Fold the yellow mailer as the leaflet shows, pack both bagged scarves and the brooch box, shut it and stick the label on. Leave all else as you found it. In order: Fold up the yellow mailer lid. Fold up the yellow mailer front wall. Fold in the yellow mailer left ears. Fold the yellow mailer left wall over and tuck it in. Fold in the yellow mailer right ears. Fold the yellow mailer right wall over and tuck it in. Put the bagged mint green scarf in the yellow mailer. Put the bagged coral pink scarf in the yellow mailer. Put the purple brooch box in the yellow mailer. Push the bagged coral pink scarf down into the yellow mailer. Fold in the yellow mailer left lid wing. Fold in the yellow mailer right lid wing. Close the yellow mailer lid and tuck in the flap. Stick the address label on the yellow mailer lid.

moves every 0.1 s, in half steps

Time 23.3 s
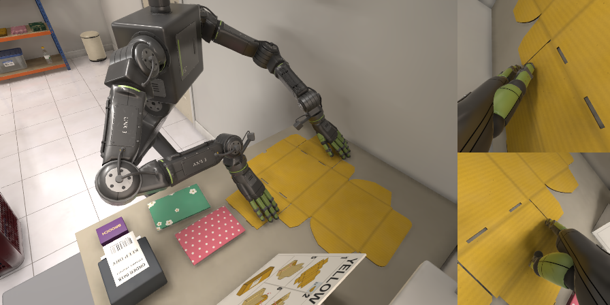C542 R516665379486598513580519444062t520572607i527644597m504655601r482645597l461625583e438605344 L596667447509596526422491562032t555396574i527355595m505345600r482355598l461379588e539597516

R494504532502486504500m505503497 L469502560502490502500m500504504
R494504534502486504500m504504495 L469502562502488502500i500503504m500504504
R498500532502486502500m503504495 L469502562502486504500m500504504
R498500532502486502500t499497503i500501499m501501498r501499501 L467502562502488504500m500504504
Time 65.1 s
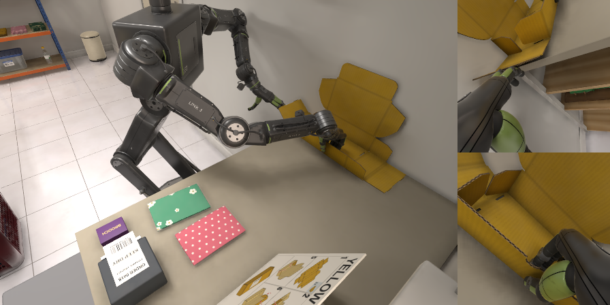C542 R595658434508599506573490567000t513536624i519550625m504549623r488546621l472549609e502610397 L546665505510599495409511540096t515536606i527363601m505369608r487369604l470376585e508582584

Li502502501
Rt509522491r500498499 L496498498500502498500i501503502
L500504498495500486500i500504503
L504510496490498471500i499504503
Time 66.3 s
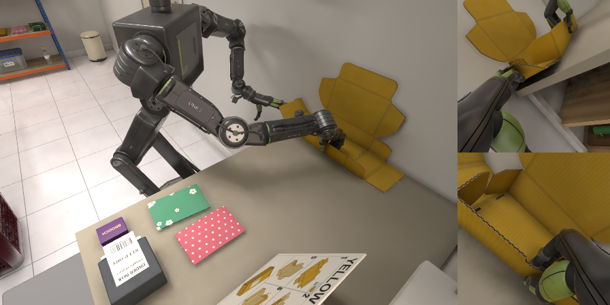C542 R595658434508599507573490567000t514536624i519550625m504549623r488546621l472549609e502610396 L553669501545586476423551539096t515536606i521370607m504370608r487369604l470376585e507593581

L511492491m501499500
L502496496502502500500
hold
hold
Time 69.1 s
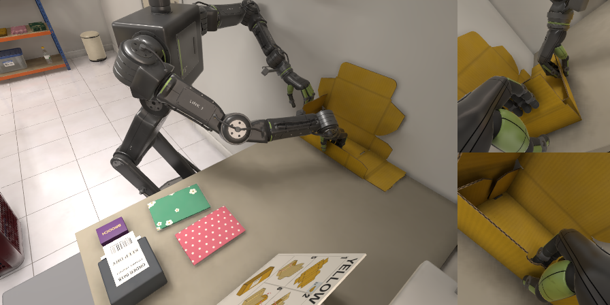C542 R596658435508599506573490567000t515536624i520549625m505549623r488546621l472549609e504608399 L578638480526593473436537567044t515482624i521424626m504423625r487423621l473420609e523571574

R502504506 L530504458483502483500
L532514456483504485500
L526518463489504489500m500499500
L517516475
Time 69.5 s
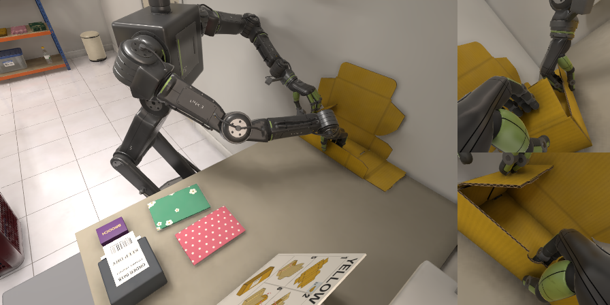C542 R597658435508600506573490567000t516536624i520549625m505549623r488546621l472549609e504608399 L584641472533587464441549564044t515483624i521426625m504422626r487423621l473420609e524584570

Rt509522491 L513514479498502498500i500496500m500499500
L511514481
L507510488i500496500
Li500499500
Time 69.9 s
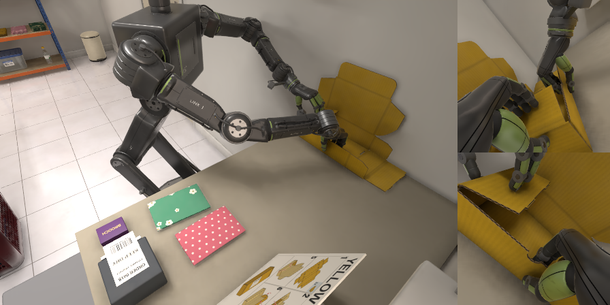C542 R597658435508600506573490567000t516536624i520549625m505549623r488546621l472549609e504608399 L586643468533587463442550564046t515483624i521422625m504423625r487423621l473420609e526587567

Li500501500
L498500502500500500500
hold
L500500500m500499500
hold
Lm499500500
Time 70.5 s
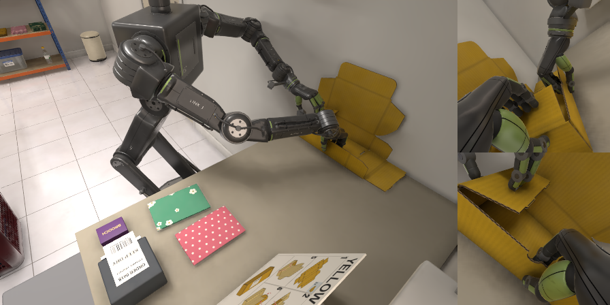C542 R597658435508599506573490567000t516536624i520549625m505549623r488546621l472549609e504608399 L586643469533586463442550564045t515483624i521423625m504422625r487423621l473420609e526587567

Lm499500501e490522501
L500498498e484536503
Le484536501
L500500500500500498500e484532501
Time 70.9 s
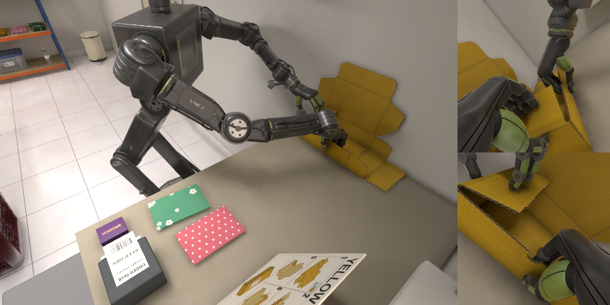C542 R597658435508599506573490567000t516536624i520549625m505549623r488546621l472549609e504608399 L586643469533587463442550564045t515483624i521423625m504423625r487423621l473420609e523593567

Rt508522491m500497499r501497498 L500500500e484534497
Le482536497
L500498498e482536495
Le482538493
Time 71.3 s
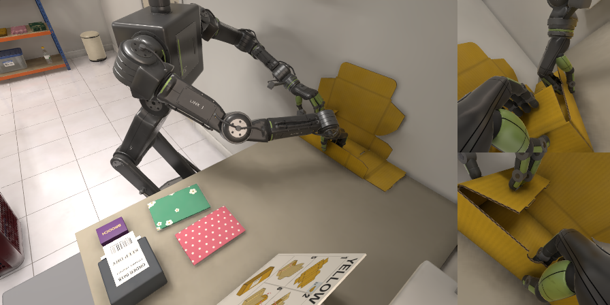C542 R597658435508599506573490567000t516536624i520549625m505548623r488546621l472549609e504608399 L586643469534587463442550564045t515483624i521423625m503423625r487423621l473420609e519601567

Lm501500500e480540491
L500500500e479542489
L502504500504500502500e489526489
L502512500510502509500e511498491
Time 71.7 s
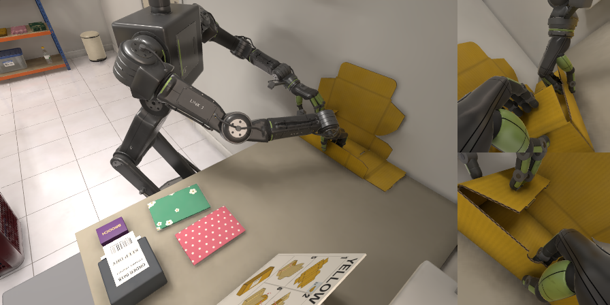C542 R597658435508599506573490567000t516536624i520549625m505548623r488546621l472549609e504608399 L586644469533587464442549565045t515483624i521423625m504423625r487423621l473420609e515608565

L504518500513504511500
L506522502513506513500
L506520502515504513500
L506514500517502513500m499502500
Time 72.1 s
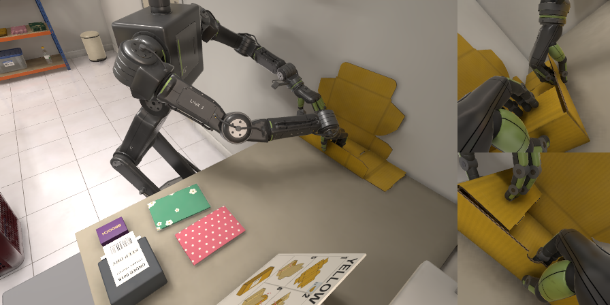C542 R597658435508599506573490567000t516536624i520549625m505548623r488546621l472549609e504608399 L587648469524593472440537571046t515483624i521423625m505421625r487423621l473420609e520603563

L506512496517502515500m499503500
L508512496517502515500
L508518498519502517500
L510526499523504519500
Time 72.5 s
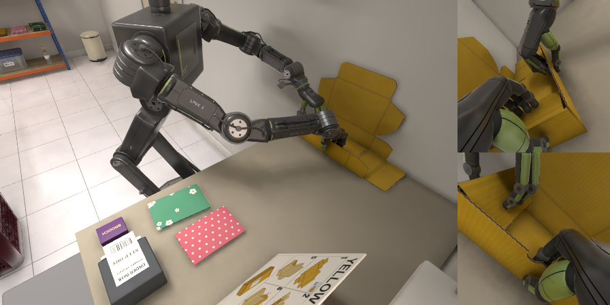C542 R597658435508599506573490567000t516536624i520549625m505548623r488546621l472549609e504608399 L589651469512598485438520576045t515483624i521423625m504423625r487423621l473420609e526600558

L510526501521504517500
L508520502515502513500
L506514502512500509500
L506514502512500507500
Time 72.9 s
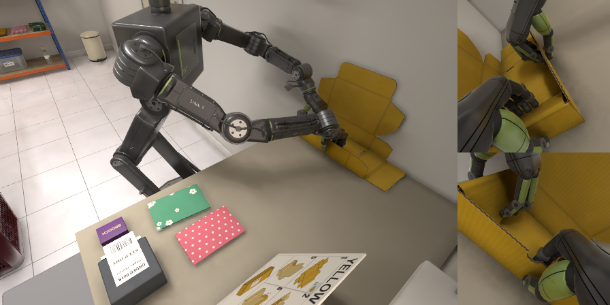C542 R597658435508599506573490567000t516536624i520549625m505548623r488546621l472549609e504608399 L590656470502600497439503579045t515483624i521423625m504423625r487423621l473420609e531599551

L506510502508500504500
L502504502504498504500
hold
L498498502500500500500
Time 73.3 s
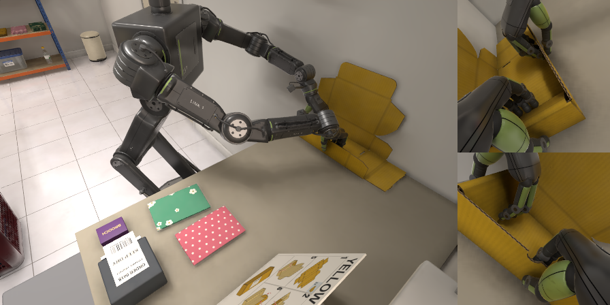C542 R597658435508599506573490567000t516536624i520549625m505548623r488546621l472549609e504608399 L591658470499600501438498579045t515483624i521423625m504423625r487423621l473420609e532599549

hold
Lt500499500i500501500r500501500
L498500504t500495500i500505500m500501500r500505500l500504500
L498500508
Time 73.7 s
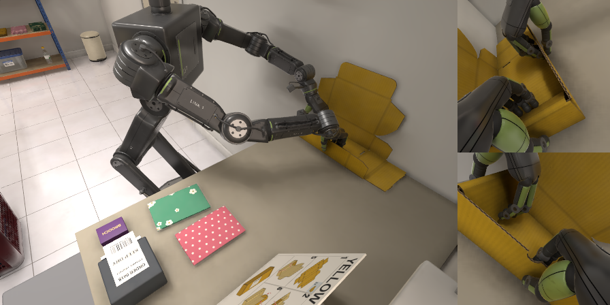C542 R597658435508599506573490567000t516536624i520549625m505548623r488546621l472549609e504608399 L591658470499600501439499579044t515482624i521424625m504423626r487424621l473421609e532599549

Rt507522491i500491496m500497498r500498499 L497498512t500496500i500499500r500505500l500504500
L497498514498500498500t500496500r500499500l500504500
L497498514i500499500l500504500
L497498514t500496500l500504500
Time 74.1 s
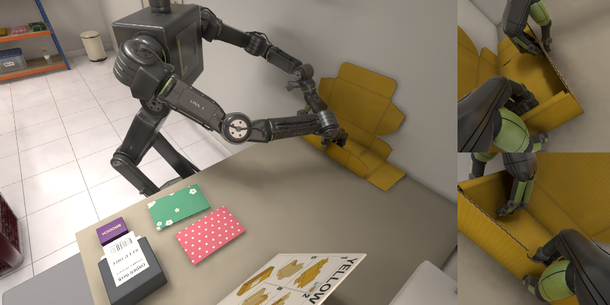C542 R597658435508599506573490567000t516536624i522549625m505548623r488546621l472549609e504608399 L591658473500600500439500579039t515477624i521423625m504423626r487424622l472427609e531599552

L497498514t500496500l500505500
L497498514l500505500
L497496510498500498500t500497500l500500499
Lt500497500l500499500
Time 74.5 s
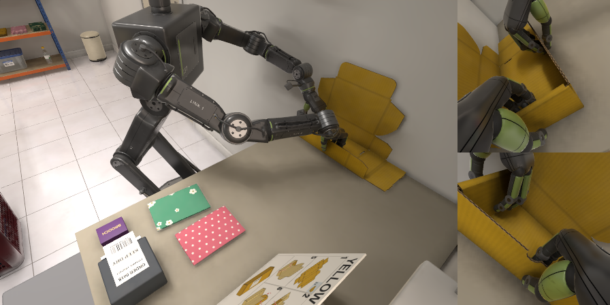C542 R597658435508599506573490567000t517536624i522549625m505548623r488546621l472549609e504608399 L590658475500600500439500579035t515473624i521423626m504423626r487424622l473429609e530599554

L500496504498498498500t500497500
L500496504496498498500t500497500
Lt500497500
Rt505522491i498490495r501497499 L498498502498500498500t499500500
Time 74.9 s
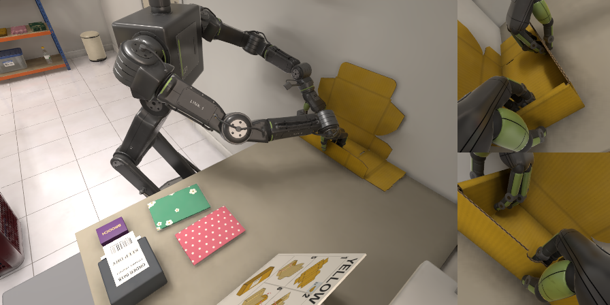C542 R597658435508599506573490567000t517536624i522549625m505548623r488546621l472549609e504608399 L590657475501600498439503579031t515469624i521423626m504423626r487424622l473428609e529599555

L498498502496500496500t501491497i500507499m500504499r500502500l500499500
Lt502480492i500513498m500508498r500503499l499500500
Lt503472488i499517496m500510497r500504499l500501500
L500494500t502478490r500504499
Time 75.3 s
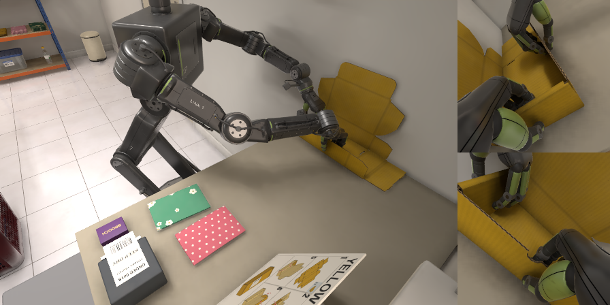C542 R597658435508600506573490567000t516536624i521549625m505548623r488546621l472549609e504608399 L590658475503600496439505579020t516462622i521427625m504426625r487426621l472428609e528599556

Lt502478490i499515496m500508498l500502500
Li500515496m501508498
Lt503478490
Lt503477490i500515497r500503500l500502500
